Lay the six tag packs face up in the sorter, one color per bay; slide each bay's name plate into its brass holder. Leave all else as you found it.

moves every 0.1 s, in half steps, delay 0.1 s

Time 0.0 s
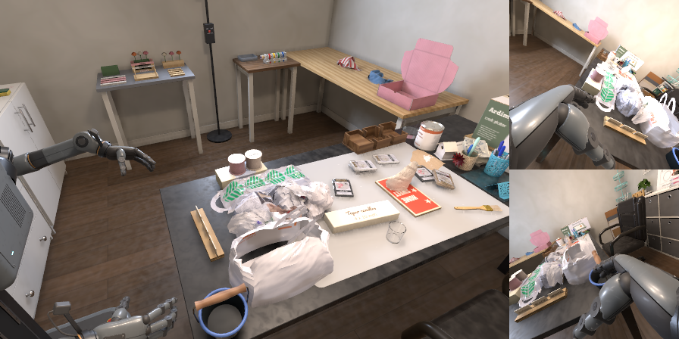C536 R431667343510550586599501487096t517487622i529606624m506607625r482607621e323656265 L385660471560544433434479428096t517513622i529394624m506393625r482393621e256658469

hold
R500496500 L500496500
R500490500e500490500 L500490500e500490500
R500480500e500478500 L500480500e500478500
R500470500e500468500 L500470500e501468498
R500460500e500462500 L500460500e500462500
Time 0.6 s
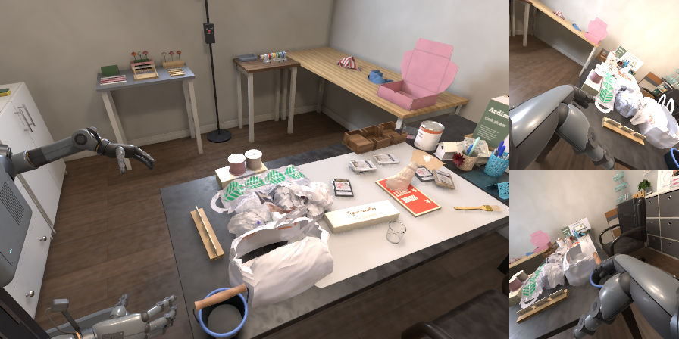C536 R431663343510550586599501487096t517487622i529606624m506607625r482607621e323654265 L385657471560544433434479428096t517513622i529394624m506393625r482393621e256656469

R500452500e502458499 L500452500e501456502
R500448500e503456497 L500448500e501454504
R500454500e501456498 L500454500e499458502
R500458500e500458500 L500460500e500460500
R500460500e500460500 L500460500e500460500
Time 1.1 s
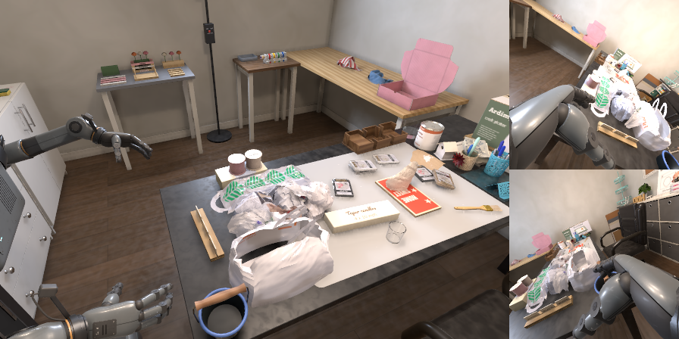C536 R431651343510550586599501487096t517487622i529606624m506607625r482607621e324643265 L385644471560544433434479428096t517513622i529394624m506393625r482393621e257645469

R500458500e500460500 L500458500e500458500
R500460500e499460502 L500460500e501460498
R500460500e499458502 L500460500e501458498
R500458500e500456500 L500458500e500456500
R500456500e500456500 L500456500e500456500
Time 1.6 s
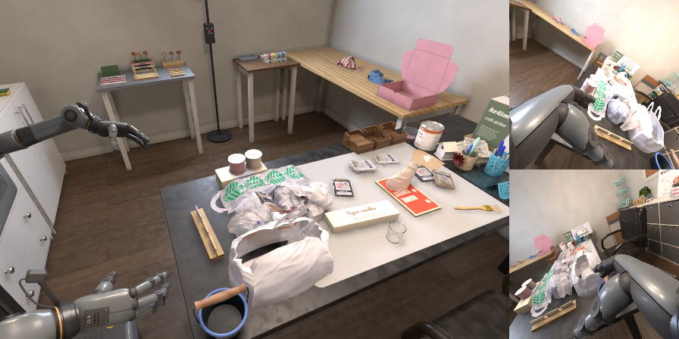C536 R431639343510550586599501487096t517487622i529606624m506607625r482607621e324632265 L385633471560544433434479428096t517513622i529394624m506393625r482393621e257633469

R500456500e500456500 L500456500e500456500
R500456500e500456500 L500456500e500456500
R500458500e500458500 L500458500e498456499
R500456500e500458500 L500458500e500458500
R500458500e500458500 L500458500e500458500
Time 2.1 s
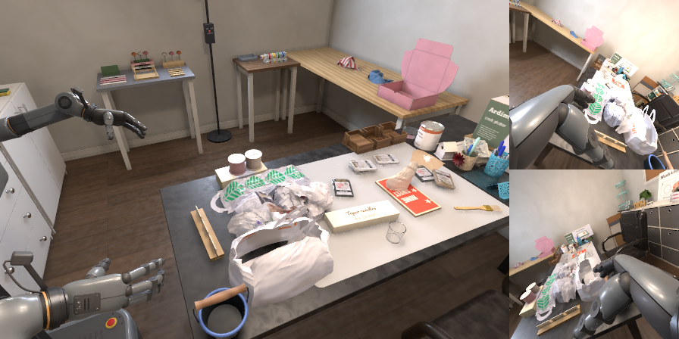C536 R431627343510550586599501487096t517487622i529606624m506607625r482607621e324620265 L385621471560544433434479428096t517513622i529394624m506393625r482393621e257621469

R500460500e500458500 L500458500e500460500
R500460500e498460499 L500460500e499460498
R500460500e500460500 L500460500e500460500
R500460500e500460500 L500460500e500460500
R500464500e498460501 L500464500e499460498
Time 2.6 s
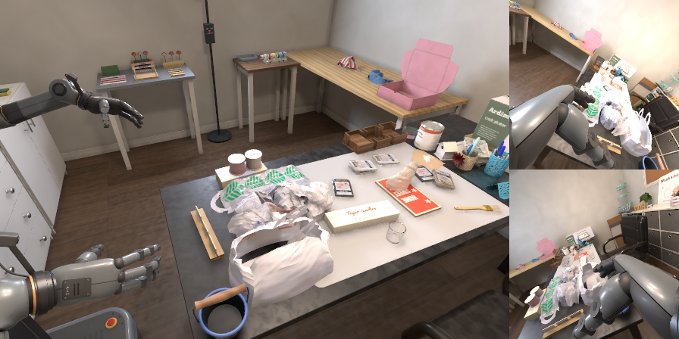C536 R431616343510550586599501487096t517487622i529606624m506607625r482607621e324608265 L385610472560544433434479428096t517513622i529394624m506393625r482393621e257610469

R500472500e496462505 L500472500e498462493
R500482500e497474503 L500482500e499474496
R500492500 L500492500
hold
hold
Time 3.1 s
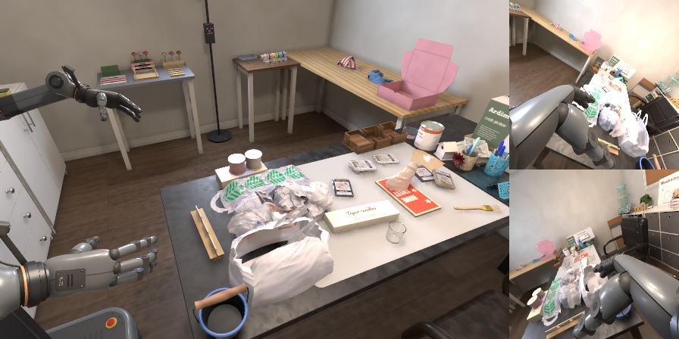C536 R431611343510550586599501487096t517487622i529606624m506607625r482607621e323601266 L385605471560544433434479428096t517513622i529394624m506393625r482393621e256602469

hold
hold
R499494498511504505500 L496508499497500503500
R497490497523512513500 L495522496492502508500
R498486493543520526500 L489544493486502513500
R496480491561526535500 L486562490483502518500
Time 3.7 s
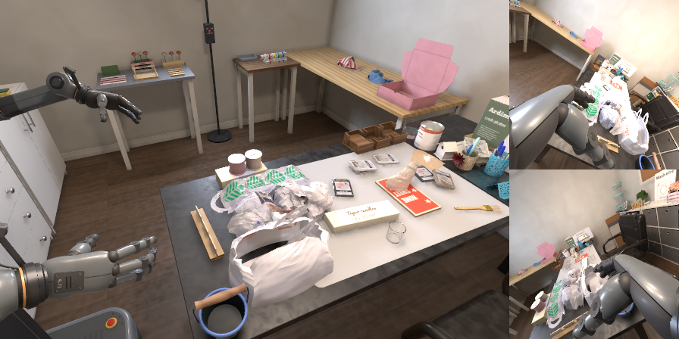C536 R431610343512543589598507484096t517487622i529606624m506607625r482607621e321602267 L385607471558544432435475429096t517513622i529394624m506393625r482393621e256602469

R496478484572530539500 L482572489477502523500
R498474479576530540500 L478572483475504524500
R501470475578528540500 L474572482477502523500
R500468471581528539500 L474572480477502523500
R499466465582526535500 L473570478475502522500
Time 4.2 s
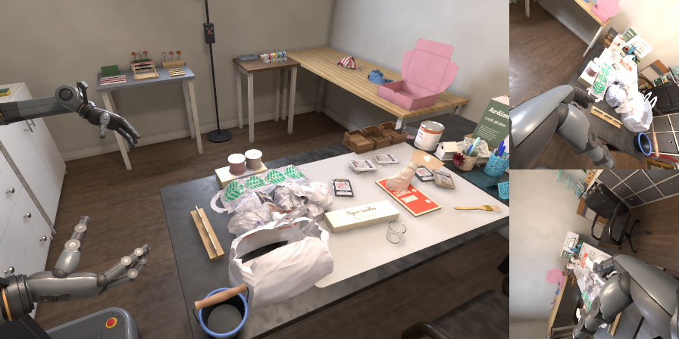C536 R431601338530488594582554481096t517487622i529606623m506607625r482607621e311607277 L379625467548539422440449438096t517513622i529394623m506393625r482393621e255602468

R499464460582524533500 L468568479476500520500
R498462454585522532500 L465568478476498520500
R495458451585520530500 L463568475476498520500
R493454444586518528500 L463568475474496518500
R491450442589516524500 L463568477475492516500
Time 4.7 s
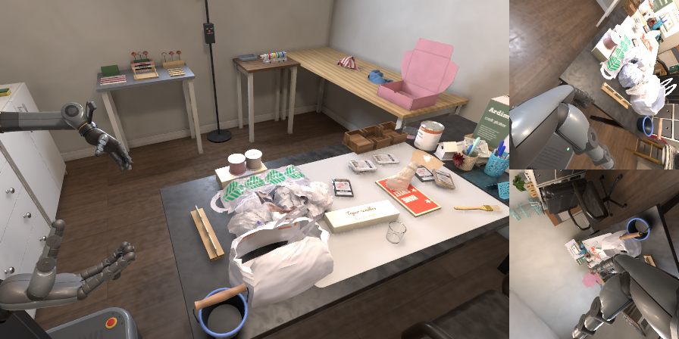C536 R431589325559440554560578520096t517487622i529606623m506607625r482607621e300610289 L370643460542529414453426452096t517513622i529394623m506393625r482393621e253603465

R489448441587512522500 L463568477477490516500
R489450441583510521500 L463568477477488514500
R493466442577510521500e486508536 L463568477480486513500
R497484437573512522500e497524549 L465570478480484513500
R504504426576514525500e497508520 L465570482482480512500
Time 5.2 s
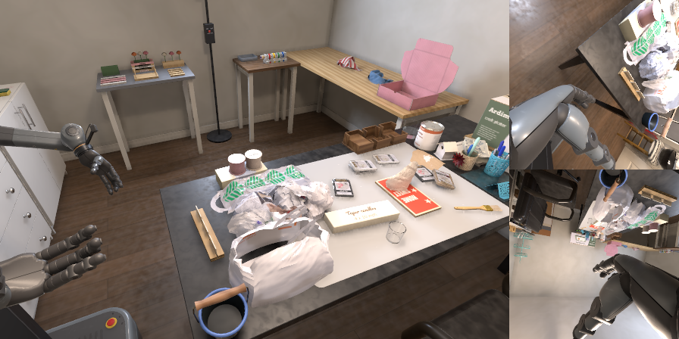C536 R429577307577436495549553569096t517487622i529606623m506607625r482607621e294609297 L360661454548515413468411467096t517513622i529394623m506393625r482393621e250606457

R508522417583516531500e492478475 L467572485486478513500
R509532413584518534500e493462450 L469572485490478512500
R511532416585520532500 L469572485492478512500
R515530423585526530500 L470574488495476511500
R517530432584532527500 L474574491497476512500
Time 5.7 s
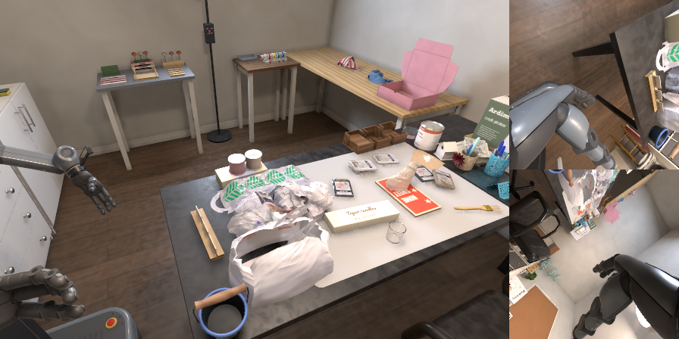C536 R431584284585482450552506585096t517487622i529606623m506607625r482607621e292603291 L352681450563511423484405474096t517513622i529394623m506393625r482393621e248609446

R518528443583538523500e527444424 L474574491499476512500e505516458
R516524450581542516500e535442425 L474574491501478513500e507516458
R513518454578548509500e541452435 L474574491503478513500
R507514460577554500500e546466446 L474572491505478514500
R499510466571558491500e544482462 L474572491506480514500
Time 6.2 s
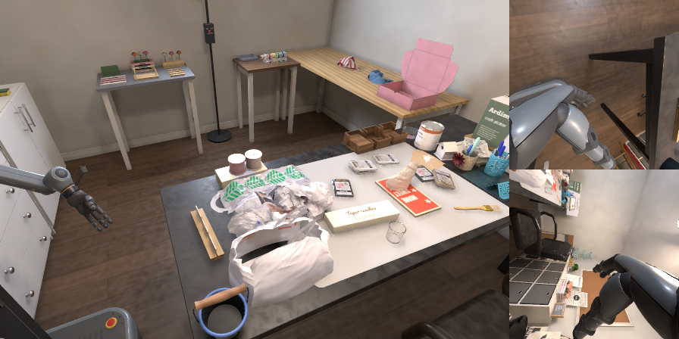C536 R435593267561544434579462548096t517487622i529606623m506607625r482607621e300589271 L345701448576517438500404474096t517513622i529394623m506393625r482393621e249614435

R492508469565560481500e540492474 L474572489508480515500
R485508473564562472500e533496480 L474572489510480515500
R479514478559560468500e529484479 L473568486512482516500
R479518486550554468500e527432462 L475560487511486513500
R483520493539542471500e527424464 L478550488509488513500
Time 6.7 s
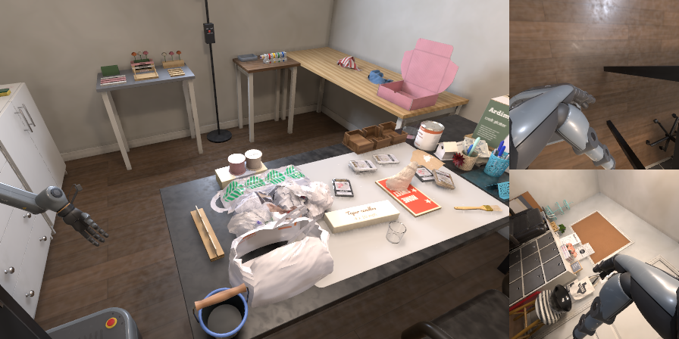C536 R431597260540575447574440471096t517487622i529606623m506607625r482607621e309585264 L338721446583532455518407468096t517513622i529394623m506393625r482393621e253618426

R490514497521524483500e520458481 L482542489509490513500
Re508490494 L490526491
R499500502502502501500 L494510498
hold
L500500500
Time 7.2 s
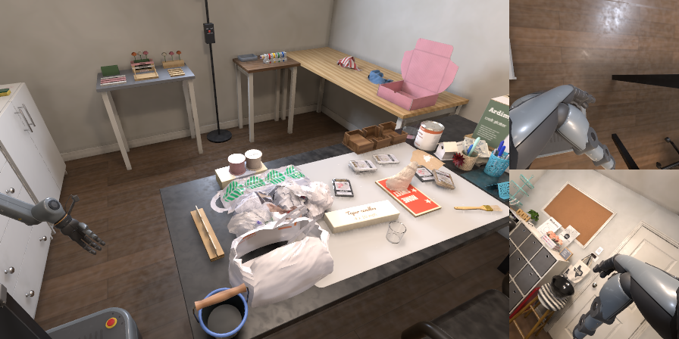C536 R429600259540579453557439445096t517487622i529606623m506607625r482607621e312575259 L334730443583541462527411464096t517513622i529394623m506393625r482393621e256620423

hold
Rr500499500
Rr502480501
Rr504448488
Rr505437459
Rr503456448
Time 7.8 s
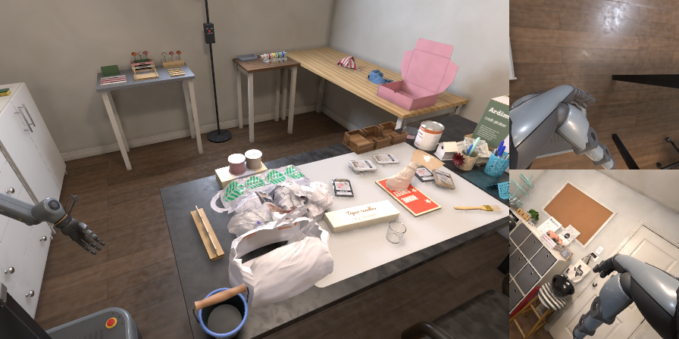C536 R429600259539579454557439445096t517487622i529606623m506607625r484584621e312575259 L334730443583541462527411464096t517513622i529394623m506393625r482393621e256620423

Rr501483459
hold
Rr500500494
hold
B501500503
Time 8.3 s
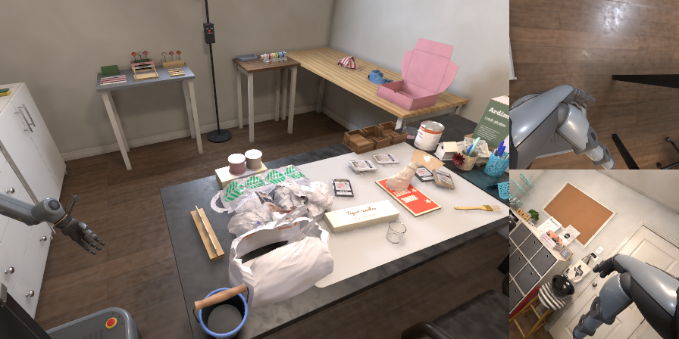C536 R429600259539579453557439445096t517487622i529606623m506607625r487540568e312575259 L334730443583541462527411464096t517513622i529394623m506393625r482393621e256620423

Rr500500499 B503500509
B505500517
B507500524
R503500503 B508500531
B510500537
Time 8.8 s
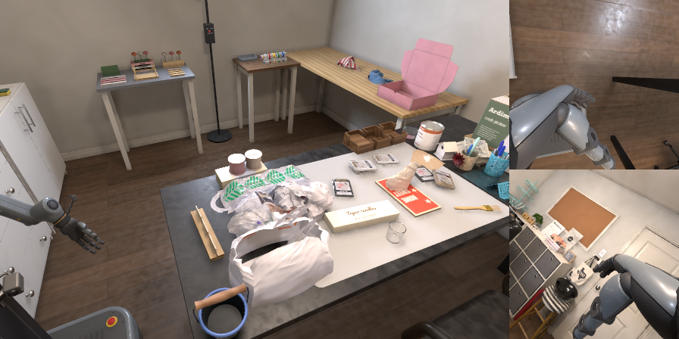C536 R435600265541579455560439447096t517487622i529606623m506607625r487540567e319575260 L333730445585541466529411465096t517513622i529394623m506393625r482393621e255620422

B512501542
R502500501 L499500502500498500500 B514501547
L499500502 B515501552
B517501557
B519501562
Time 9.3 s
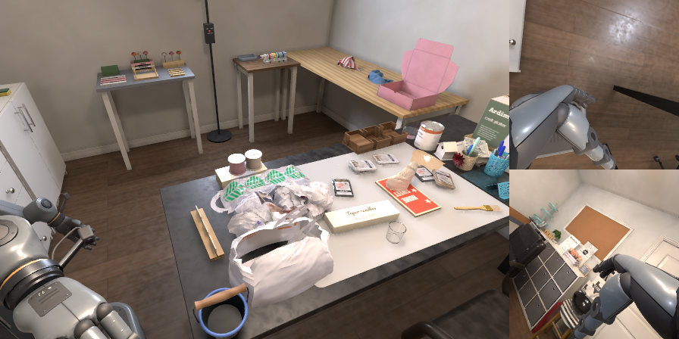C536 R457600290548579463568439458096t517487622i529606623m506607625r487540567e343576266 L326730452589541481534411470096t517513622i529394623m506393625r482393621e253620415

R501498503 L500500500 B520501566
R501498503500498500500 B521501571
B521502575
R499500502 B522502577
B523502579
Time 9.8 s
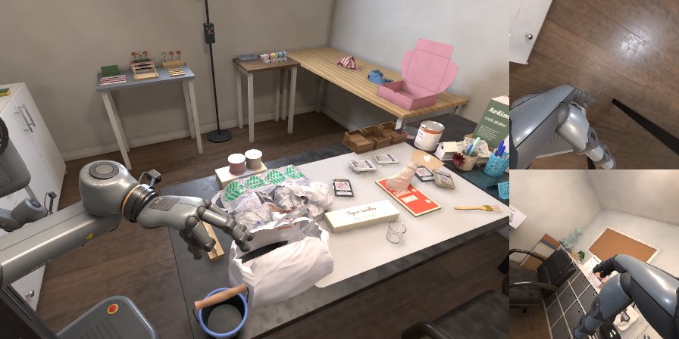C536 R482600337556579477576439477096t517487622i529606623m506607625r487540567e378575284 L314730459591541505541411480096t517513622i529394623m506393625r482393621e253620405

B524502580
B525502584
R500500503 B525502584
B525502584
B524502584
